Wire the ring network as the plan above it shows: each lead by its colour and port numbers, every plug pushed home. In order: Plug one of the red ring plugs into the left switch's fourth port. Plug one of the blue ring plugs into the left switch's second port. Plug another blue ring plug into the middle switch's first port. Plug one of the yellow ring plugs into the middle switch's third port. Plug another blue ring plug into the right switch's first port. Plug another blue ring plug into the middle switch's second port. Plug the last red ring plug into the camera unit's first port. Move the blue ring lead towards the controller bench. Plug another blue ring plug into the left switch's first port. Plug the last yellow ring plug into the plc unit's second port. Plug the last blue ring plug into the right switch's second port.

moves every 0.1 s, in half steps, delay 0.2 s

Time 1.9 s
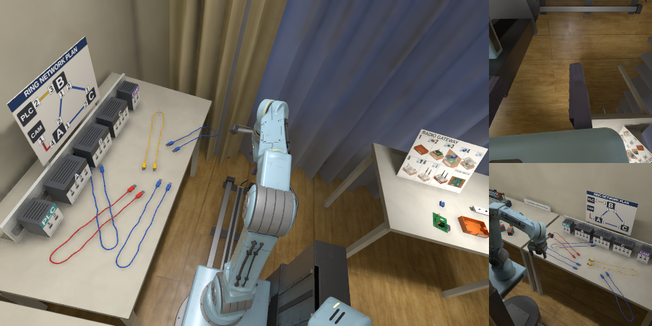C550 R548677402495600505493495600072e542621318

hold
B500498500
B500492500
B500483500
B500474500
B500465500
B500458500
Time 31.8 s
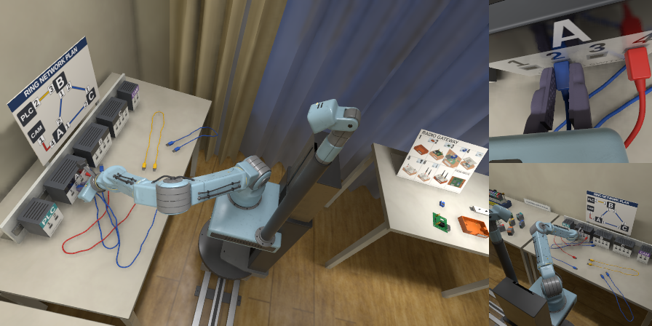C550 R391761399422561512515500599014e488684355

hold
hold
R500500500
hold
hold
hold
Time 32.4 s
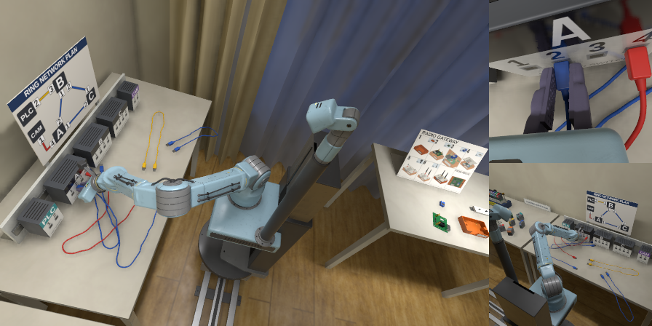C550 R391761399421560513516500599014e488685354

R500500500500500500510
R500500500500500500506
hold
hold
R504496499
R508490499
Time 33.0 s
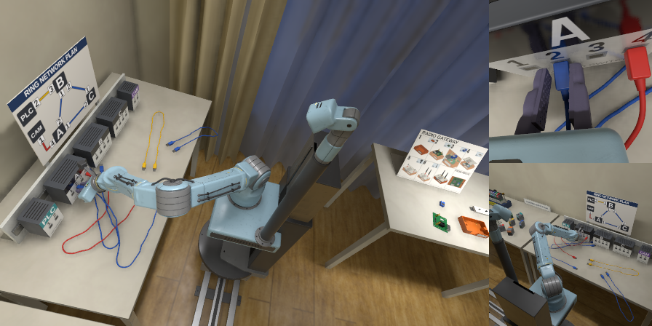C550 R391761399421560513516500599021e488685354

R516478498500504500506
R527464498500510500500
R543454500501516502512
R564458505501524502500
R578474508501530502500
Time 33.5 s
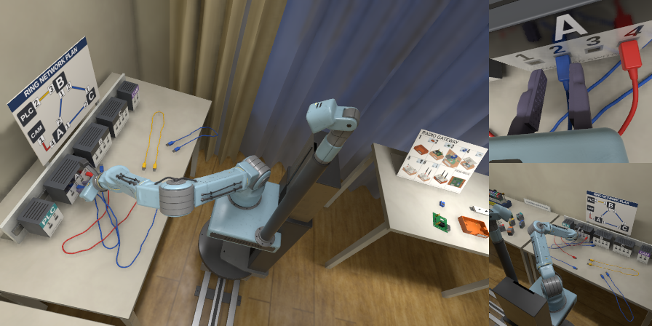C550 R395755398421560517521500598029e494678351

R589494512500532504500
R595506517500534504500
R595512517501536504500
R588512517501538504500
R583512515501538502500
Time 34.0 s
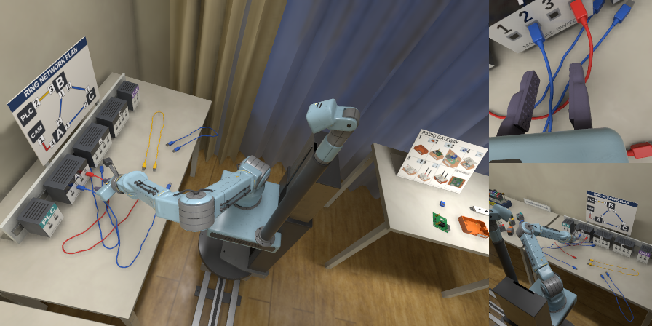C550 R418751401427557538547502588034e511678338

R577510515501538502500
R572510513502536499500
R568512510501536497500
R565510511499538498500
R560508511499538498500
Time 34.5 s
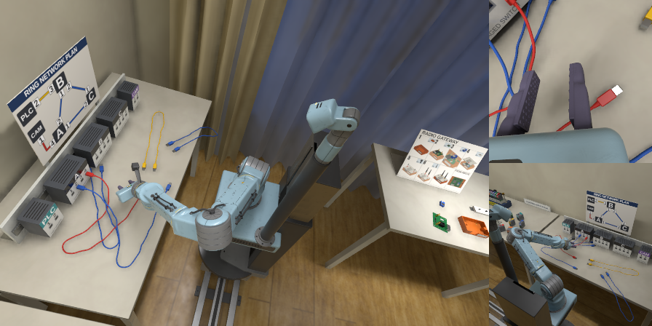C550 R439753405443555560574502568034e523680330

R557508508499538498500
R554508507499536498500
R552506507499536498500
R552506507499536498500
R550508506497536497500e497496503
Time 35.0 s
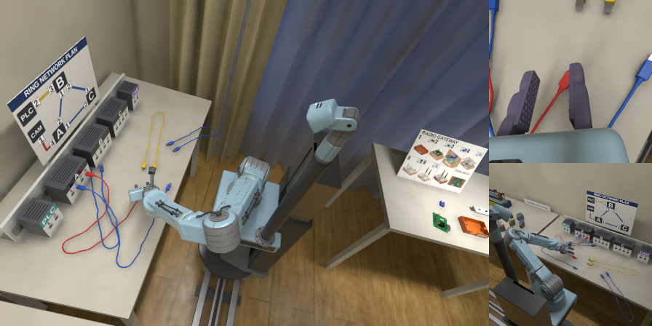C550 R455755407467556576592502539034e526679330

R550508506497538497500e493496505
R548506507497536497500
R547506505497536499500
R549506504497536499500
R545510504497536499500
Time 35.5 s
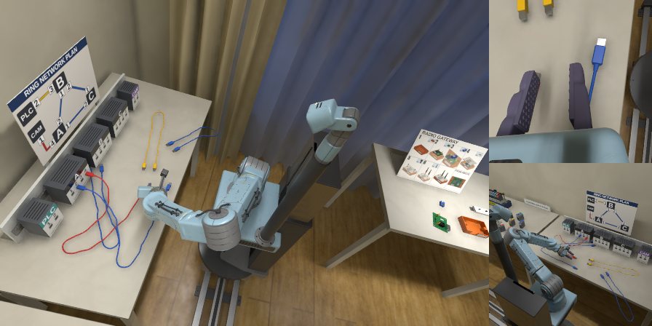C550 R468757409495559581600501506034e524677331

R536518505499536498500
R524524506499530498500
R512524504499520498500
R506518504500512500500
R503510501500506500500
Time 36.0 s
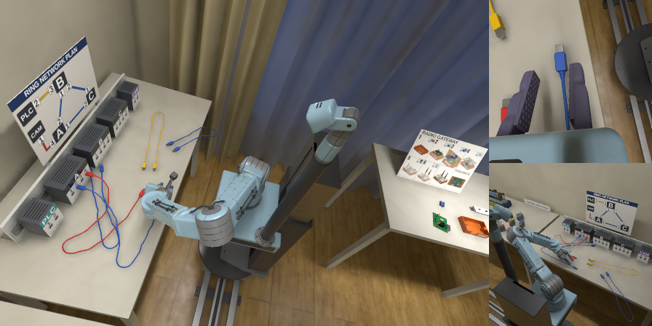C550 R478762411519560578597500476034e518679334

Re499504498
hold
hold
R497508508500498500500
R494516517500496500496
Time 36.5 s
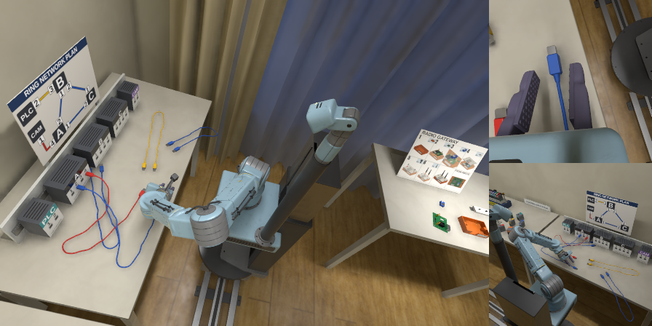C550 R478763411523560577596500472034e517680333

R489526528500494500500
R489534532498492501494
R492534524
R499530513500498500500
R500520504
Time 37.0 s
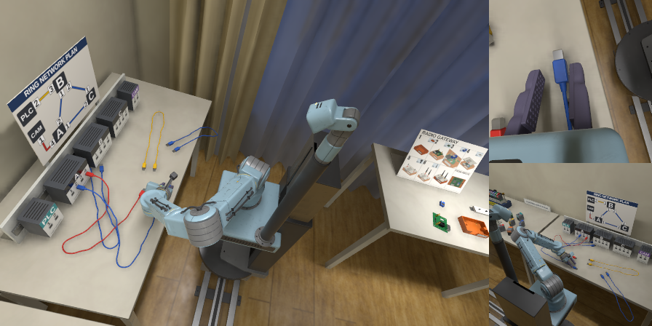C550 R476770417519560577597500476028e510685335

R498512501
hold
R500502500
R501500502500500500472
hold
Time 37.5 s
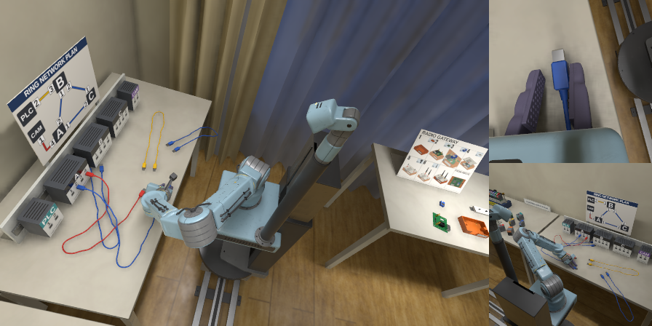C550 R476774418519560578597500477028e509688335

hold
hold
hold
hold
hold
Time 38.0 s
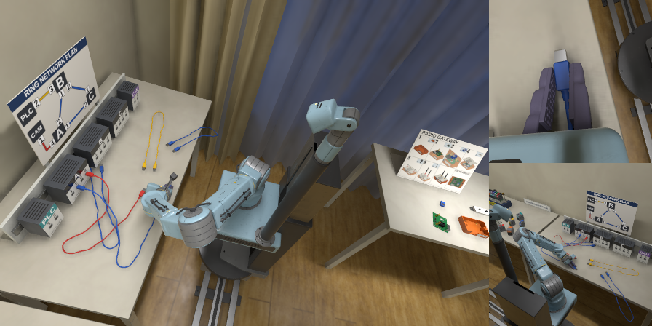C550 R476774418519560578597500477015e509688335

hold
R499490498500496500500
R499478498500494500500e519488493
R492460501500488500500
R480444504500482500500
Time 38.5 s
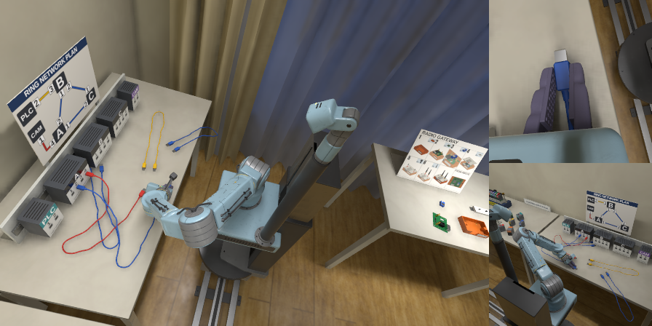C550 R476771418517560578598500479014e511686334

R468438511500474500500
R456440515500468500500
R449458518501466502500
R445474519501464502500
R443490518500464500500
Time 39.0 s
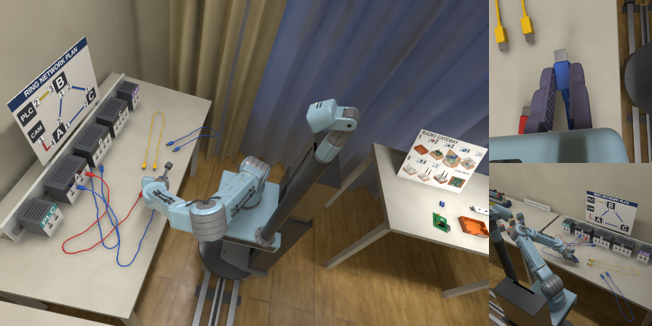C550 R467757421497560580600500504014e516676336

R444496516500464500500
R442498516501462502500
R444498516501462502500
R444500516500464500500
R446500515498464501500
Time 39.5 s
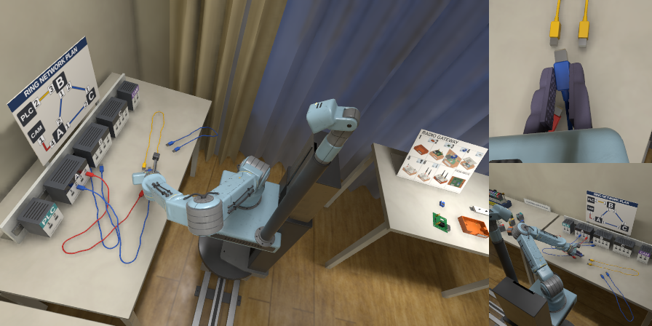C550 R451755425470560574593500537014e511676339

R444498516498464501500
R444496516500464500500
R444498516500462500500
R446498515499462503500e463500532
R445498513499464503500
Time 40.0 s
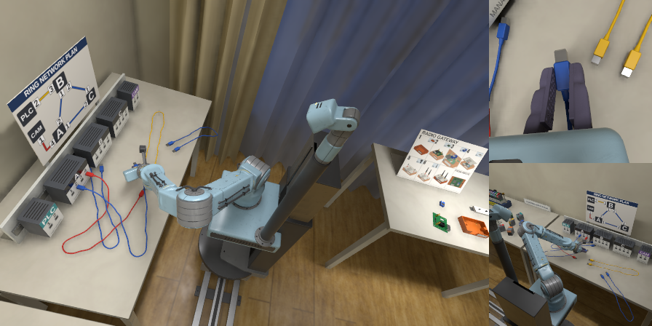C550 R436755429448561560575499566014e502676345

R445496513500464500500
R445496513500464500500
R446498515500464500500
R445500513500464500500
R446504510498464501500
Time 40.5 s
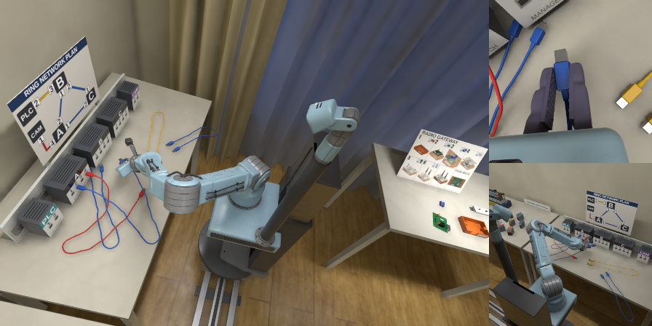C550 R421755433431561539549499587014e492676356

R445512509498466501500
R446520510500468500500
R451524506500474500500
R457522506500482500500
R471516503
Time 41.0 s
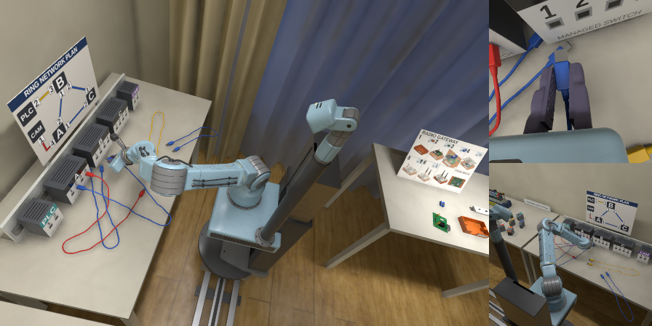C550 R407758436423561517521500598014e480679370

R484508502
R492502501
hold
hold
hold
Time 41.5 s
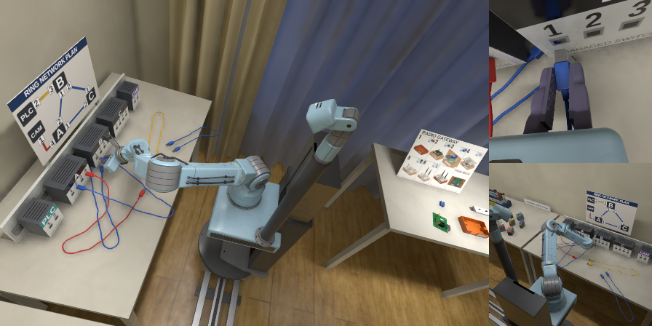C550 R402761436422561514518500598014e478682373

R494500502501498502500
R488500503499496503500
R486500503
R488498503
R488500503
R486500503
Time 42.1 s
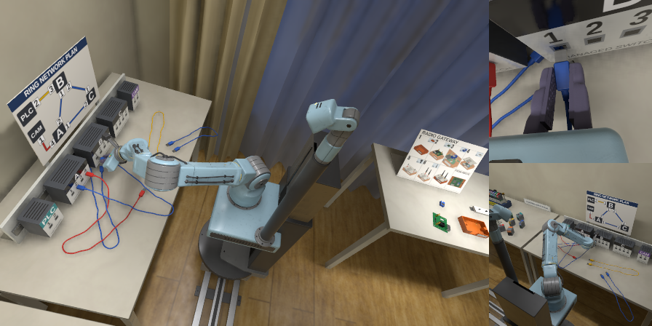C550 R400761437421561512516500599014e476682374

R484498502500500500500
R477500502
R475500503
R469500504
R469500504
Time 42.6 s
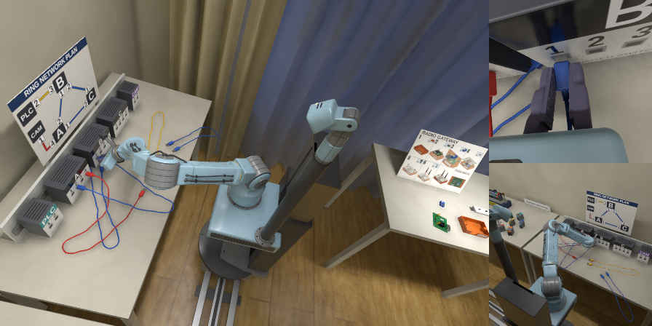C550 R398761437422562512516500599014e476683376

R480498504
R492500501
R502500499
R504500499
hold
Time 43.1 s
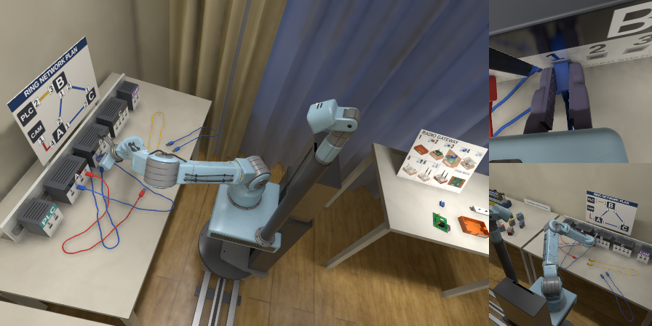C550 R397761437422562512515500599014e475683376

hold
R500500500
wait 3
R500500500500500500510
R500500500500500500506
hold
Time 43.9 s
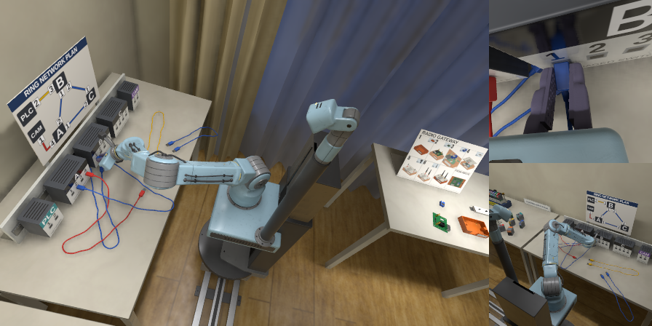C550 R397761437422561512516500599015e475683376

hold
R502496499
R508490499
R518478497500496500507
R528460495500490500500
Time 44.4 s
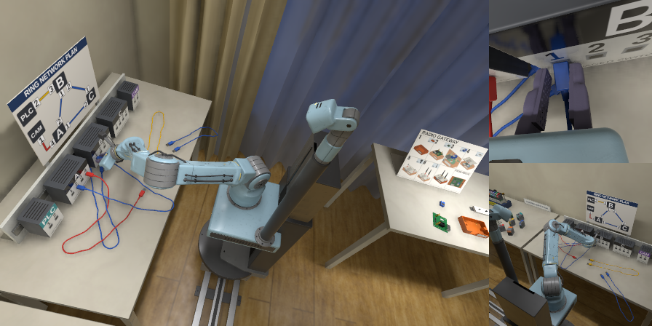C550 R397760437422561512516500599021e476682376

R538454498503484501513
R545462506505476507500
R549478515506472510500
R547496522506470510500
R542510524506468510500
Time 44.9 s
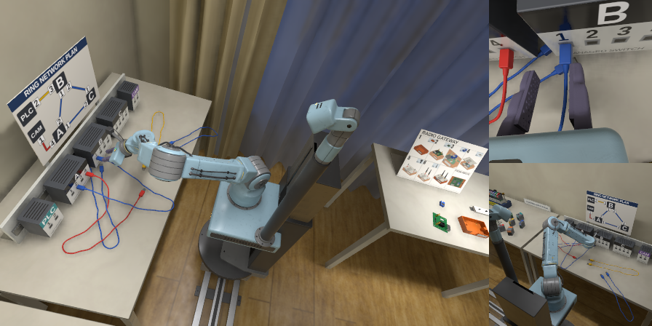C550 R408751438418557500498498600034e479672379

R537514522504464509500
R531512518503464507500
R527508515500464504500
R524510512499462503503
R523508510500462500500
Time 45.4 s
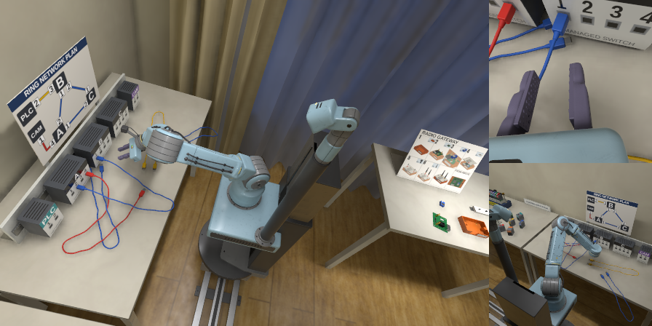C550 R418753443418552475467494594034e474672397

R523508508499464498500
R521506509499464498500
R518506508499464498500
R519506505500462496500
R519506505500462496500e490518536
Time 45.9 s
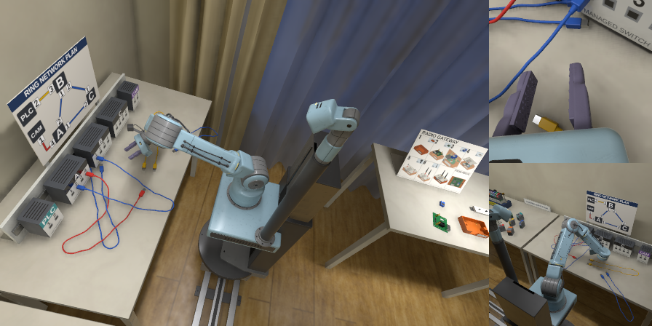C550 R424755446432552449437495578037e471674412

R518506508501464497500e490520534
R518506508501464497500e492518535
R519504505500464496500e495516530
R520504507500464496500
R520504507503464497500
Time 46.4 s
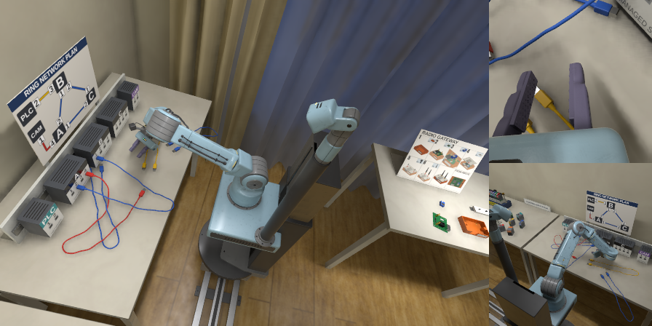C550 R429757447455554429415497552037e469678421

R518506508503464497500
R517506506502464495500
R517510506503464497500
R513518501502466499500
R510524498501470497500
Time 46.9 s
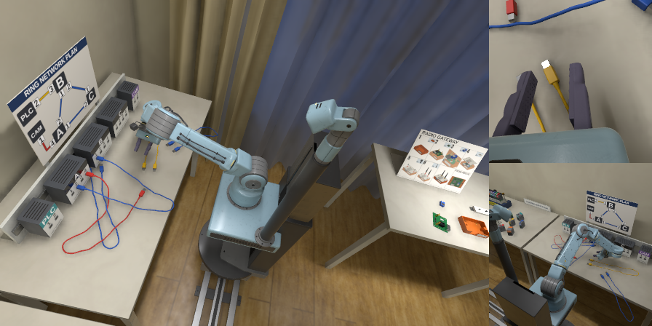C550 R434758449483557420402499520037e467683427

R506524498501478497500
R503518497500488500500
R501508497
R502502499500498500500
R500500500
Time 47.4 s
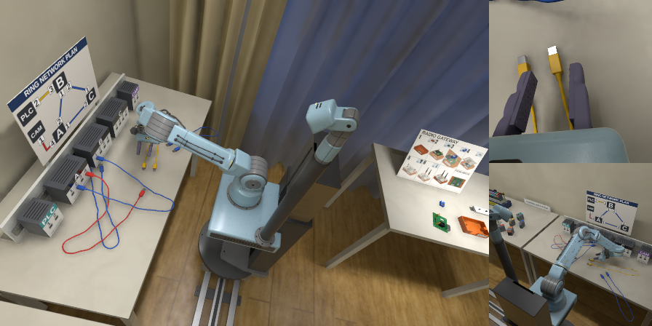C550 R436763449497558418400500503037e466688429

hold
R501504497
R505510490
R510520481500500500496
R513530473
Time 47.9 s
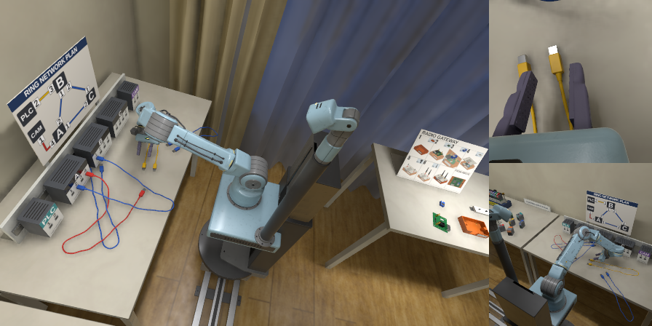C550 R436764448498558418400500502037e465689428

R513536473500500500496
R509536479
R506530489
R500518496
R499510498500500500469
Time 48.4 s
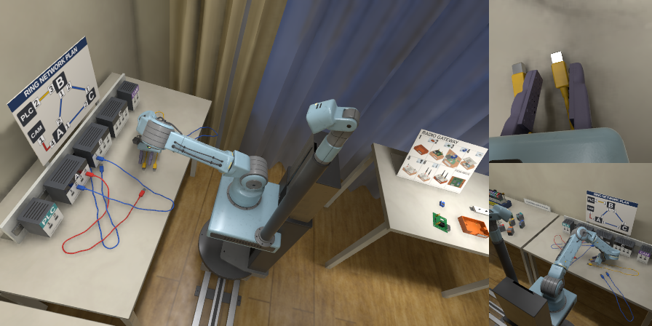C550 R439773442498558418400500502031e463694423

R500504500
R503500501
hold
hold
hold
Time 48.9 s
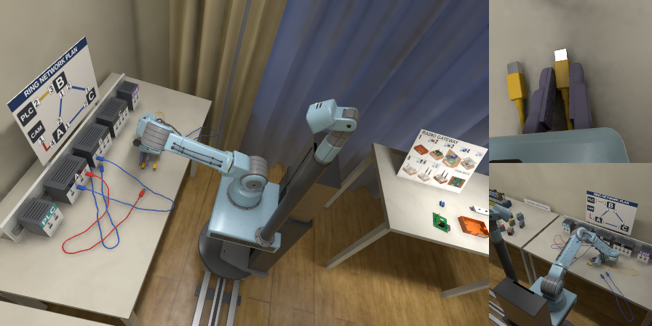C550 R439774442498558418400500502015e463695423

R500490500500504500500
R498476501500506500500e503484492
R493454503500512500500
R485438506500520500500
R478432509500528500500
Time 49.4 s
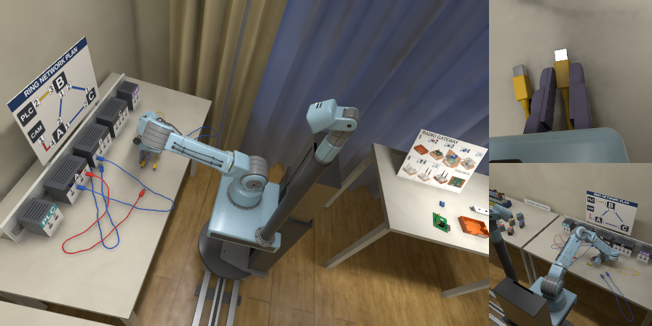C550 R438769442494558419400500508014e464691422

R471438507500534500500
R472454505500536500500
R478474504499536498500
R480486504499538498500
R481490505501538497500
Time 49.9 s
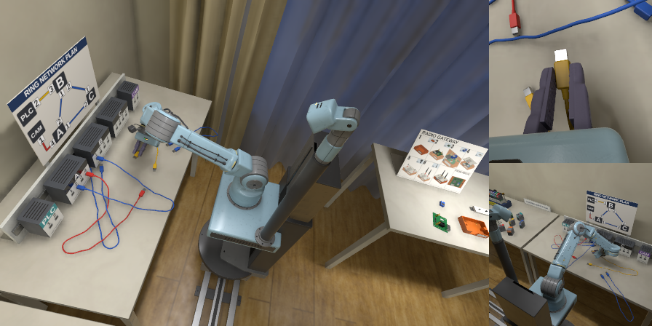C550 R432755444470558424407501537014e469678420

R481492505502538499500
R481494505500538500500e505490470
R483494505497538499500e505492470
R483494505497538499500
R481496507500538500500
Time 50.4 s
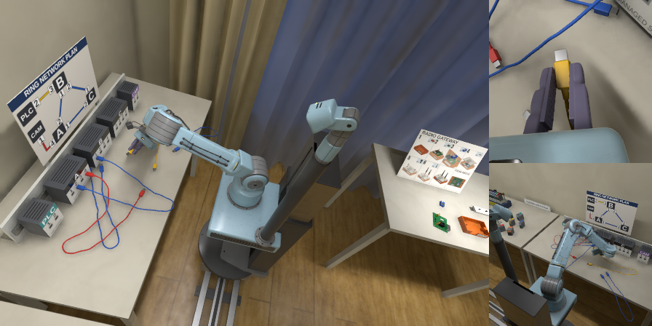C550 R427753445446558439426502567014e471674413

R483498507500538500500
R483502507500538500500
R484502508499538503500
R483502507499536503500
R484502508501536502500
